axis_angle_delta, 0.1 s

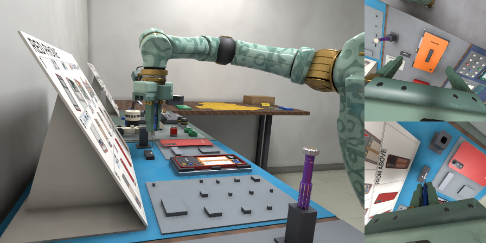R 600 -382 82, 0 0 -100, -85 -53 0, 13. L 535 224 234, 0 0 -100, 0 100 0, 110. Base. Camera 807 268 221, -40 -90 -18, -91 40 5

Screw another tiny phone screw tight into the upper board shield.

right position: -0.8 1.6 0.3; rotation: 0.00 0.00 1.00 25.0; gripper: 0.0
left position: 0.0 0.0 0.0
base: 0.0 0.0 0.0
